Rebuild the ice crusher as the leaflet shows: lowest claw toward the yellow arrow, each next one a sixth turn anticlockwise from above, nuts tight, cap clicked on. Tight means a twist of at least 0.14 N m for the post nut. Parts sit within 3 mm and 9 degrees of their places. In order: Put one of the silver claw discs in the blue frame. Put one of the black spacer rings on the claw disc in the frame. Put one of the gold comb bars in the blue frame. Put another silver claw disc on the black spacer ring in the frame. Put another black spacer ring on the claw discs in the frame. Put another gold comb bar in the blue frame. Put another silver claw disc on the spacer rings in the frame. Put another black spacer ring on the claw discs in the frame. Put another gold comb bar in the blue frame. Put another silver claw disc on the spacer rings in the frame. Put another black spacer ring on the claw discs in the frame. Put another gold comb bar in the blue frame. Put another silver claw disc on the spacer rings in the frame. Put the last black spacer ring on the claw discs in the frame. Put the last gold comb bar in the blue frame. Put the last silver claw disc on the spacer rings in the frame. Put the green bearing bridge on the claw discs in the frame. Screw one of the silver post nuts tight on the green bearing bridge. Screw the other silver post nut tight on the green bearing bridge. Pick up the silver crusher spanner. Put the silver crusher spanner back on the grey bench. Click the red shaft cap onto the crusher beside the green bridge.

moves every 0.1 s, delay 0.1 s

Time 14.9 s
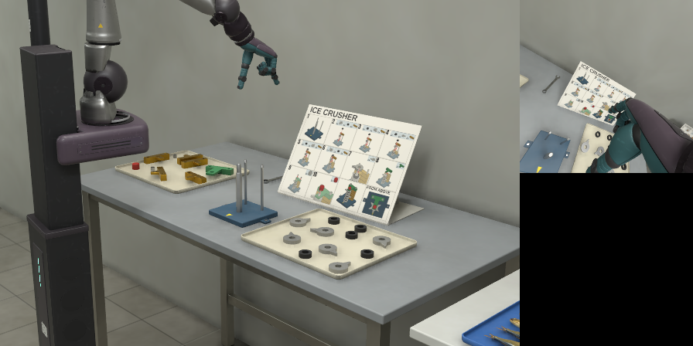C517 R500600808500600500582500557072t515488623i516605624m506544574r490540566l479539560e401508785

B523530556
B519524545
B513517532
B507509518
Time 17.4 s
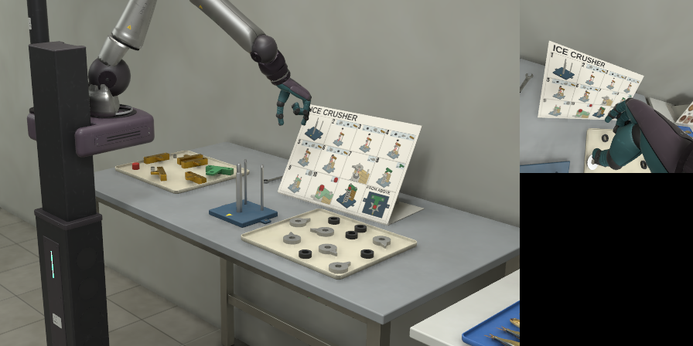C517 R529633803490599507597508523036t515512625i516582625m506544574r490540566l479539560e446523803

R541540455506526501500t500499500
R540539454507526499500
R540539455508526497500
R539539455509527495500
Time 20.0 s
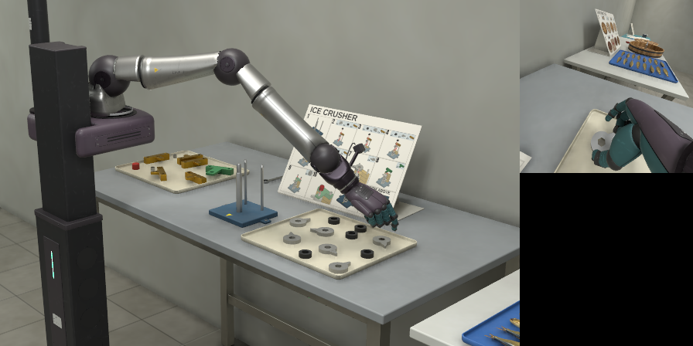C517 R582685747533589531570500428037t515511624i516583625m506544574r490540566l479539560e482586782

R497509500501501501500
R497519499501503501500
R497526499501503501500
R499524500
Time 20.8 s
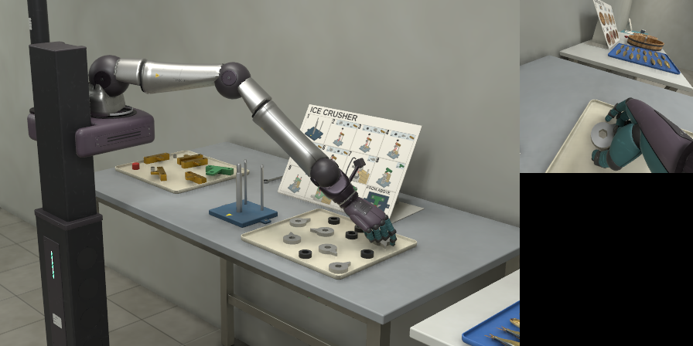C517 R582695747533589531568501426037t515510624i516583625m506544574r490540566l479539560e483596782

hold
hold
R498502501t499512500i499488500
R498501501
hold
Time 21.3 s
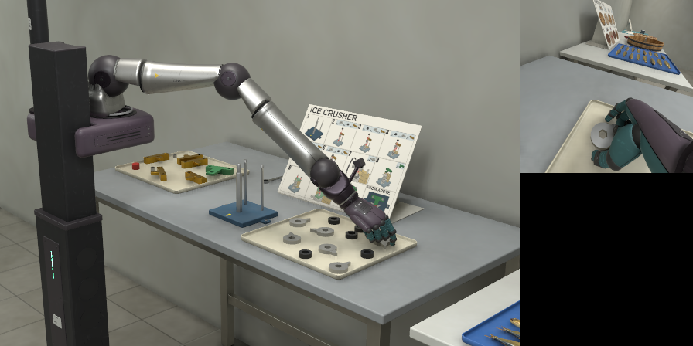C517 R582695747533589531568501426031t516515625i515579626m506544574r490540566l479539560e483596782

Rt499500499i500499499l500500499
Rt500505499i501493499m500500498r500501498l500500498
Rt501511498i502487498m500500497r500500497l501500497
Rt500513498i501486498m500500497r500500497
R497500501t500516497i501484497m500500497r500500497l501501497
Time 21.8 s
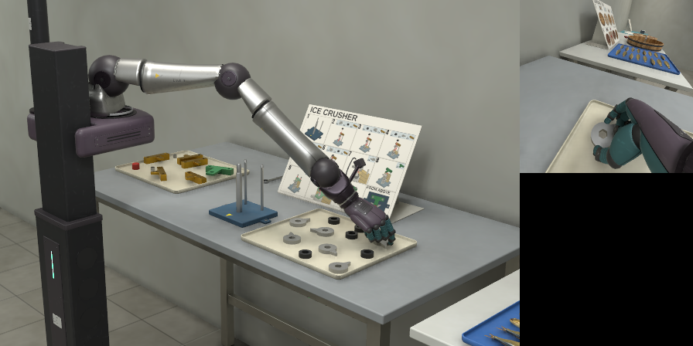C517 R582695747533589531568501426026t516518624i516575625m506544571r490540563l479539557e483596782

R494494503t500516497m500500497r500500497
R489488505501501500500t501516497i501484497m500500497r500500497l500500498
R484484507501503500500m500500497r500500497l500500498
R480484509500503500500
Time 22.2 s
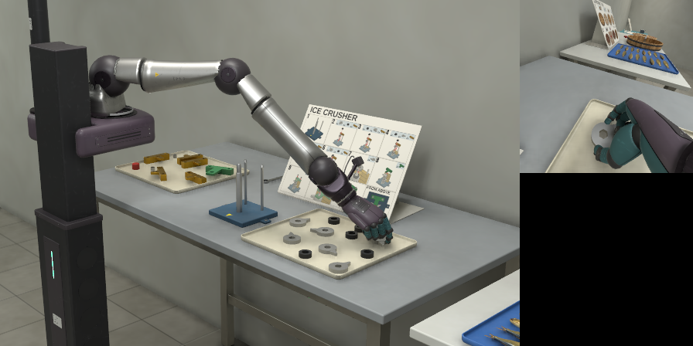C517 R580693748533589531567501426026t515518624i515574625m506544568r490540560l479540554e482589780

R476487511500504501500m501500497r500501497l500501498
R477487512500503500500e474474441
R472484516500505500500m500500497l500501498e471477443
R461477523500508499500m500501498r499501499
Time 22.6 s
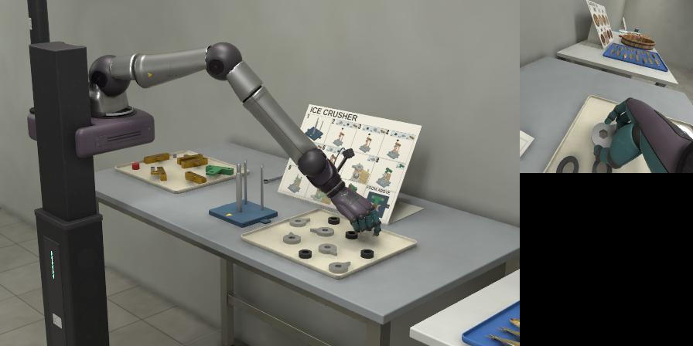C517 R572689752534589529562501422026t515518624i515574625m507544565r490541557l478541552e474579763

R451472531500511499500
R444471534500513499500
R442472534500514500500m500501499r500501499l500501499e481461496
R441473533501515500500e484463503
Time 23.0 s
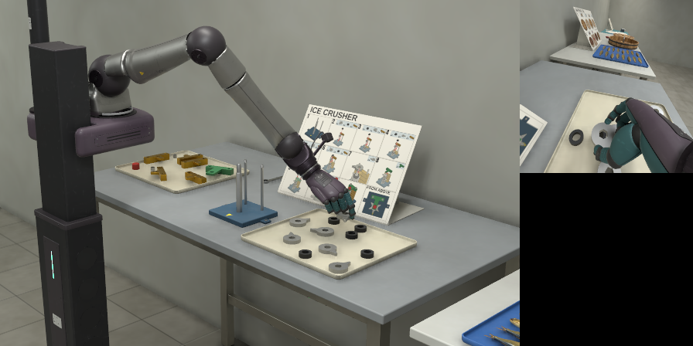C517 R554679763539589523550500414026t515518624i515574625m507545563r490542557l478541551e466565755

R440474532501516500500e487464509
R440474532500517500500e490466515
R440474533500518501500e492469518
R440474533500518501500
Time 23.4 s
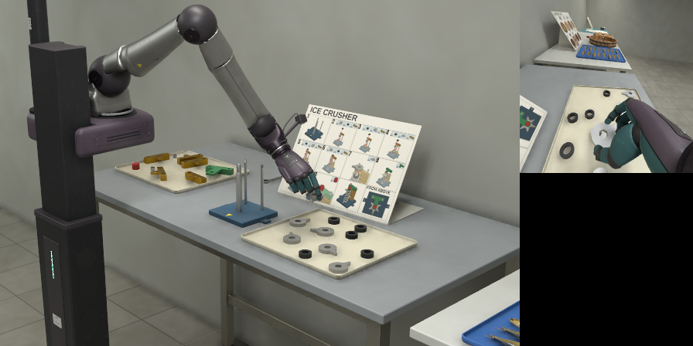C517 R533669774544589515532500405027t515518624i515574625m507546562r490542556l478542551e461553759

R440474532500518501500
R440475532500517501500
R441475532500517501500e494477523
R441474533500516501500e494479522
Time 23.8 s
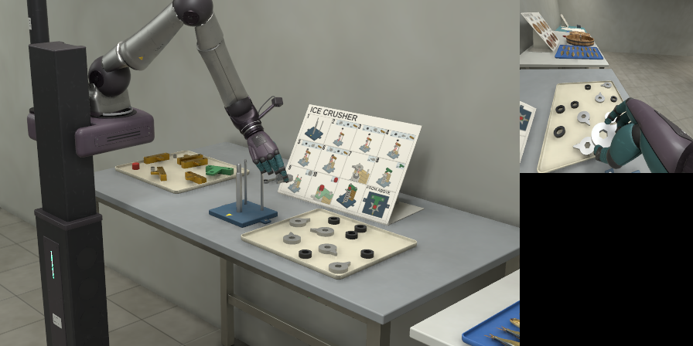C517 R513660785546589505512500401027t515518624i515574625m507546562r490542556l478542551e459543767

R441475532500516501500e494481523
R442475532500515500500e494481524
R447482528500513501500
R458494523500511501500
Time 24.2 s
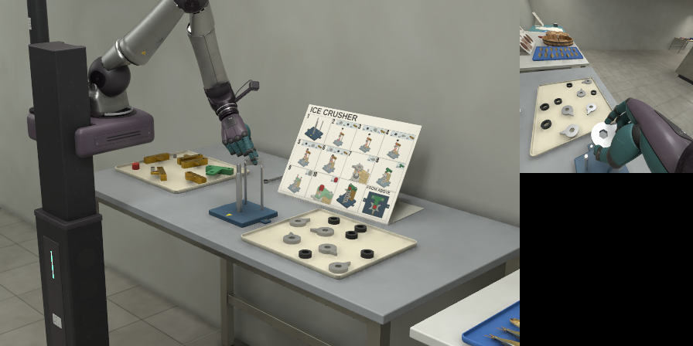C517 R493651796546589497494500400026t515518624i515574625m507546562r490542556l478542551e457537775

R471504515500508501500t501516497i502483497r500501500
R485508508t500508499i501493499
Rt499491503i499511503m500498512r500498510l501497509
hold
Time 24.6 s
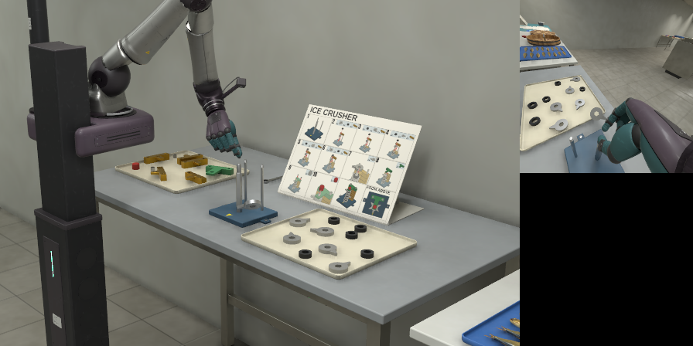C517 R486652800545589494488499401003t516534622i517559623m507544565r490542558l478541552e460538779

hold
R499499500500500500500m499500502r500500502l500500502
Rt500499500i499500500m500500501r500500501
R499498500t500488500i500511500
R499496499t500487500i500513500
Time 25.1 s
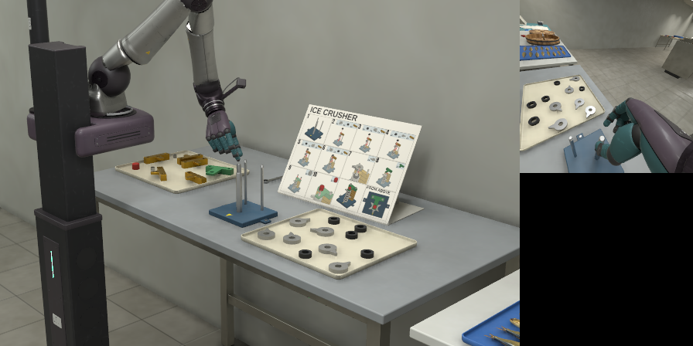C517 R486652800545589494488499401018t515524624i515570625m506543574r490540566l479539559e460538780

R499494499i500511500
R499493499
R499494500
hold
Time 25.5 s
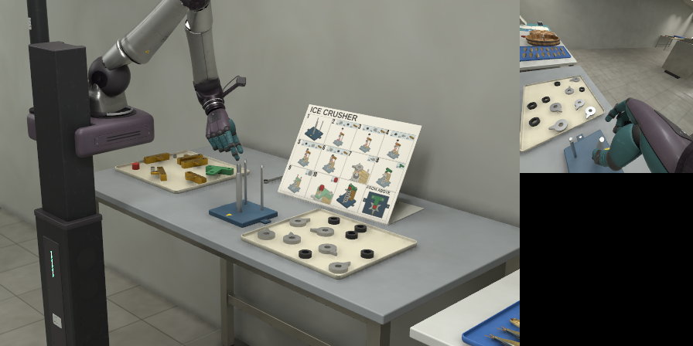C517 R486650800545589494488499401036t515512624i515583626m507543575r490540566l479539559e458536779

hold
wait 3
R500500499
R500501499
hold
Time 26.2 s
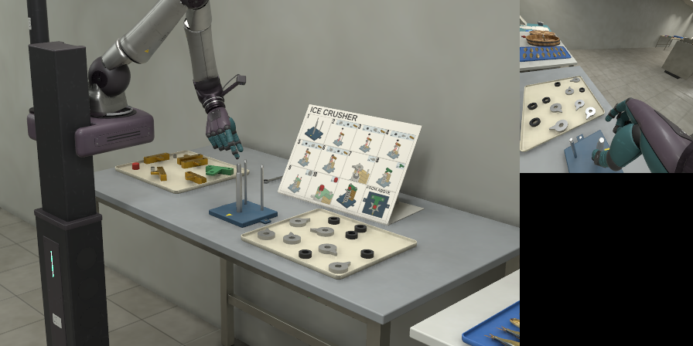C517 R486650800545589494488499401037t515511624i515583626m507543575r490540566l479539559e458536779

hold
hold
R504494497500501500500
R511492493500502500500
R523500486500505500500
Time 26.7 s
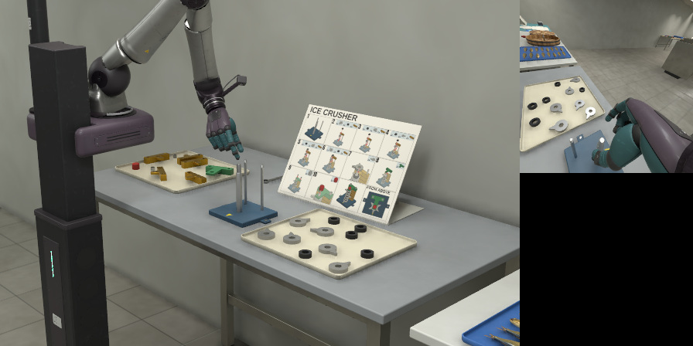C517 R487649799545589493487499401037t515511624i515583626m507543575r490540566l479539559e456535779

R533513480500508500500e512517488
R543525475500511500500e522529487
R548531472500513500500e525535488
R550533471500515499500e526538491
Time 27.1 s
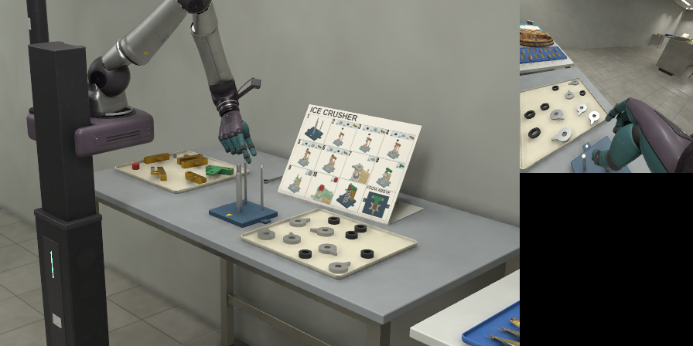C517 R499654792544589489477499403037t515511624i515583626m507543575r490540566l479539559e462543775

R550533471500516499500e526540493
R550533471500517499500e525542495
R550533471500516500500e524545497
R550533471500516500500
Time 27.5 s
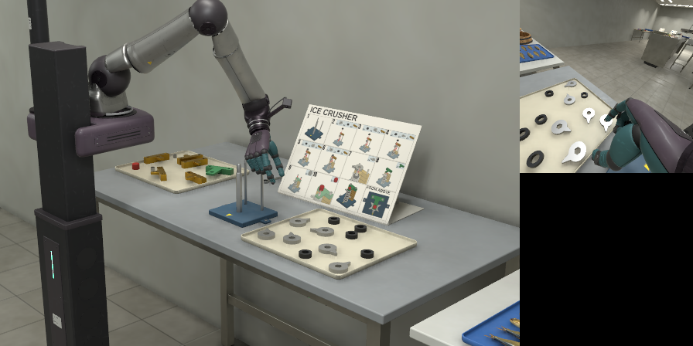C517 R518666782541589480458499409037t515511624i515583626m507543575r490540566l479539559e471558773

R550533471500515499500
R549533472500514499500
R547531473500513499500
R540526477500510499500
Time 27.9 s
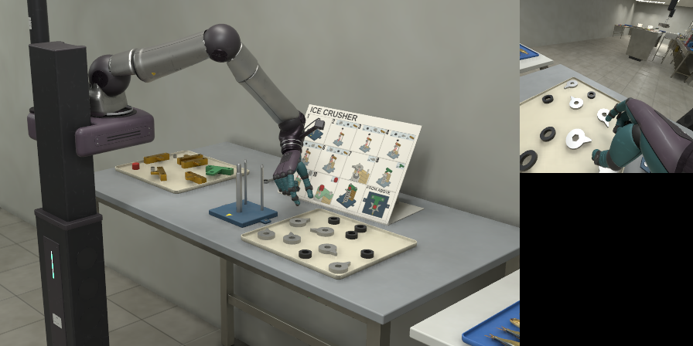C517 R536679771536589473442499419037t515511624i515583626m507543575r490540566l479539559e479576775

R531519482501507499500
R517511490
R507504496
hold
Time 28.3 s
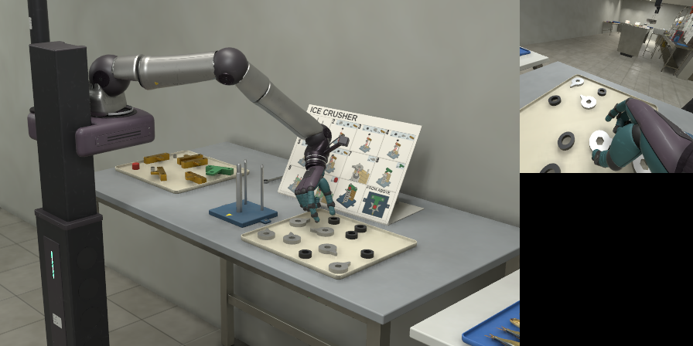C517 R546686765534589471435500424037t515511624i515583626m507543575r490540566l479539559e481586777

hold
hold
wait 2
R498498500
hold
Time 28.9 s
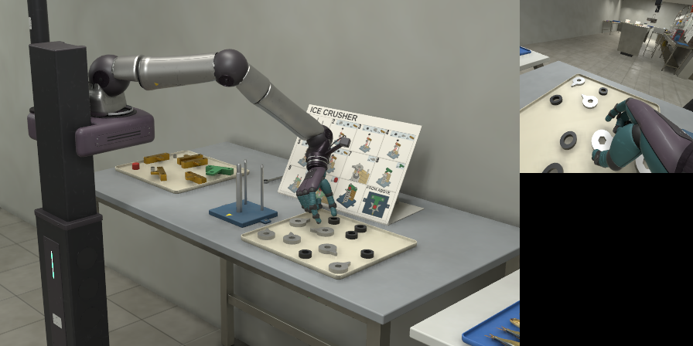C517 R546686765535589471435500424037t515511624i515583626m507543575r490540566l479539559e481586777

hold
hold
R498508500500501500500
R497517500
R497524501
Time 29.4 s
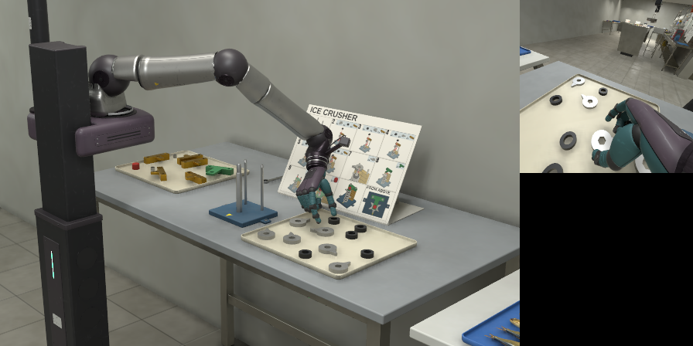C517 R546687765535589471435500424037t515511624i515583626m507543575r490540566l479539559e481588777

R498522500499501500500
R498518500
R499512500
hold
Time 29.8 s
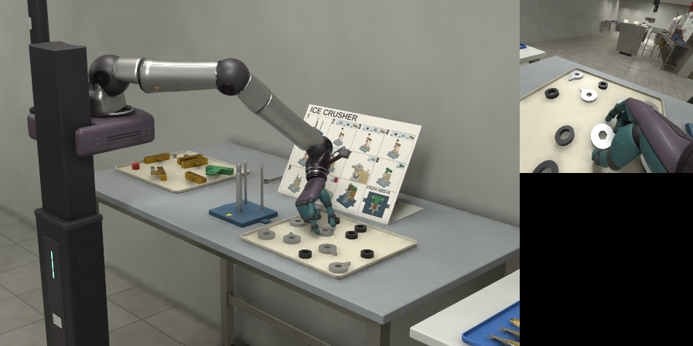C517 R546695765534589470434499425037t515511624i515583626m507543575r490540566l479539559e482594779

R499502500
Rt499499500
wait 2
Rt499512500i500488500
hold
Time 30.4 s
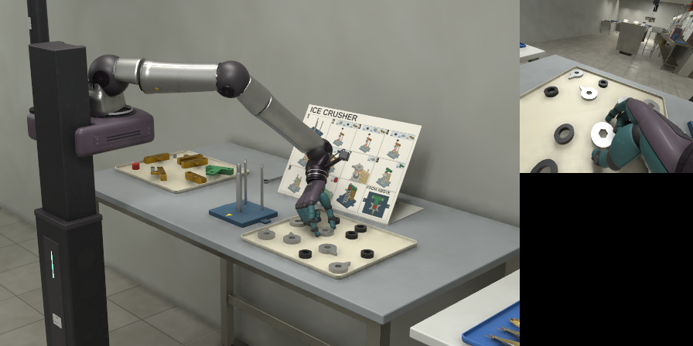C517 R546695765534589470434500425036t516511624i515583626m507543575r490540566l479539559e482594779

Ri500489500
Rt499503499i500496499m500500499r500500499
Rt499509498i501490498m500500497r500500497l500500498
Rt500514497i502485497l501500497
Rm500500497r500500497
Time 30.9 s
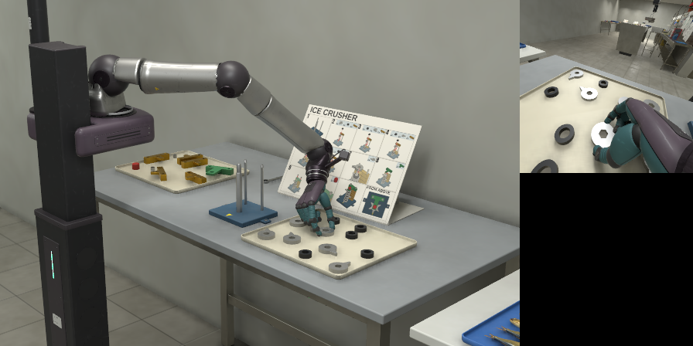C517 R546695765534589469434500425027t516517624i515575625m507543573r490540564l478539558e482594779

Rt500517497i502484497m500500497r500500497l501501497
Ri501484497m500500497r500500497
Rm500500497r500500497l500500498
Rm500500497r500500497l500500498
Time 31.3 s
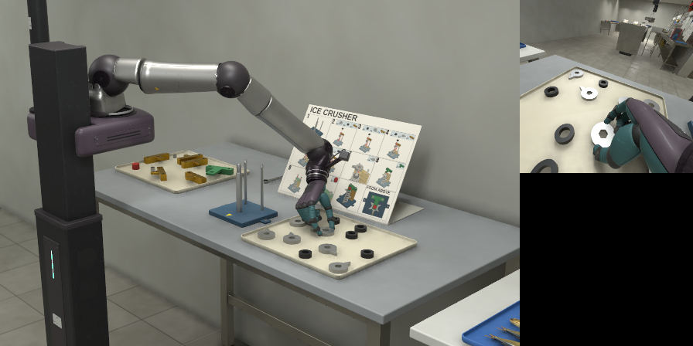C517 R546695765534589470434500425026t516518624i515574625m507543568r490540560l479540554e482594779

hold
R496497502500499500500m500500497r500501497l500501498
R491488504500498500500
R482477509500494500500
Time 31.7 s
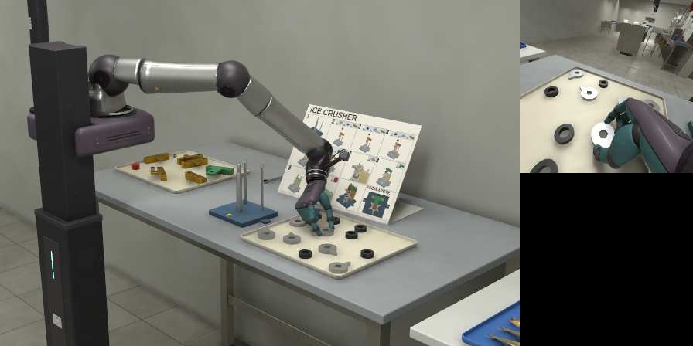C517 R545695765534589470435499424026t516518624i515574625m507543565r490541557l479541552e482593779

R470466516500488500500m500501498r500501499l500501499
R457460523501481500500
R449458527500476500500e479434485
R445457528500472500500m500501499r499501499
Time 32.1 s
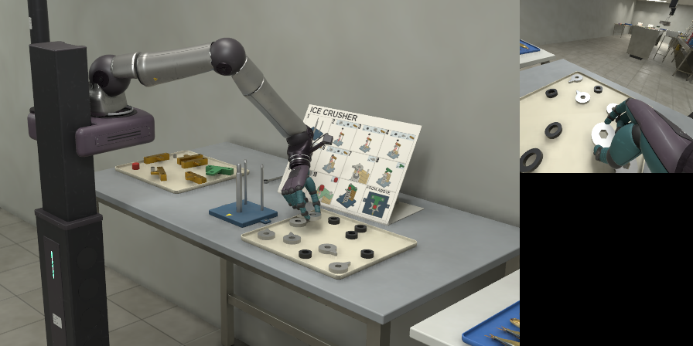C517 R533682773540589478451500413026t515518624i515574625m507544563r490542557l478541551e477572774

R444458529500469500500
R444457528500467501500
R444458528500467501500e464443497
R444458529500467501500e461446498
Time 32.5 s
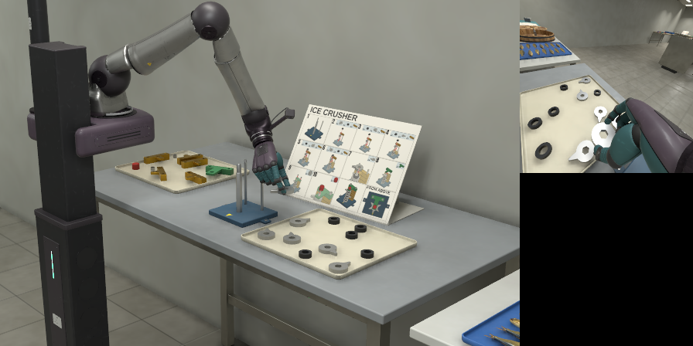C517 R514667784546589495489500401026t515518624i515574625m507545563r490542556l478542551e466550772

R445459529500468501500
R445459529500470500500
R446460529500473500500
R453474525500479500500e464467507
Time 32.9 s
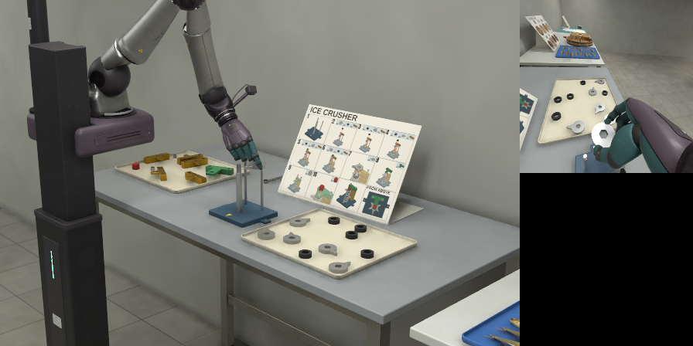C517 R495652795545589512526500403026t515518624i515574625m507545563r490542556l478542551e450532774

R467497518500486501500e493494502
R481512510501493501500
R493512504
hold
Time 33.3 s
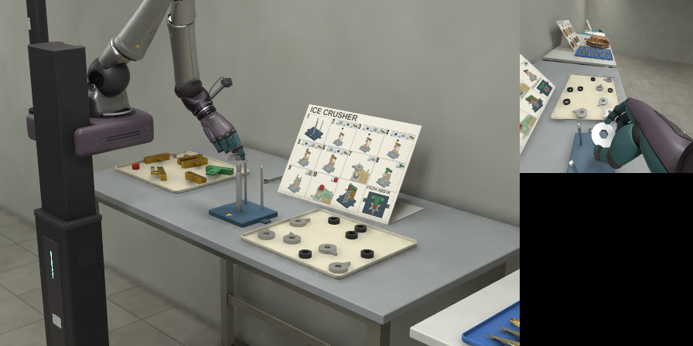C517 R486653800542589518538500408026t515518624i515574625m507545563r490542556l478542551e450531774

hold
hold
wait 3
R500501499
hold
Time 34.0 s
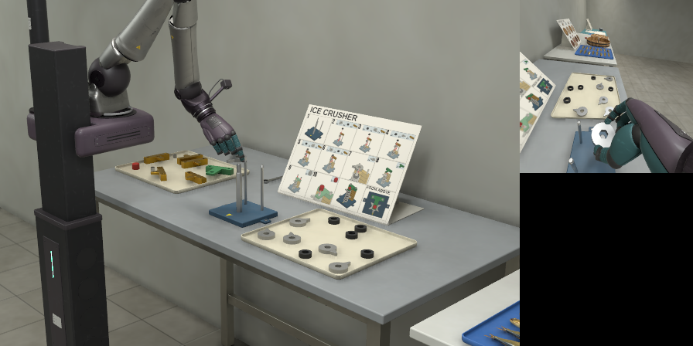C517 R486653800542589518538500408026t515518624i515574625m507545563r490542556l478542551e450531774

R500500499
hold
hold
R500501500499499500500
R500504500498499501500
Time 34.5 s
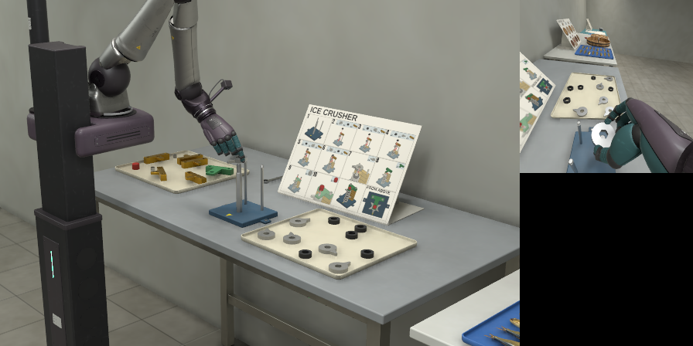C517 R486653800542589518538500408026t515518624i515574625m507545563r490542556l478542551e451532774

R500507500
R499509500
R499512499
R499514499
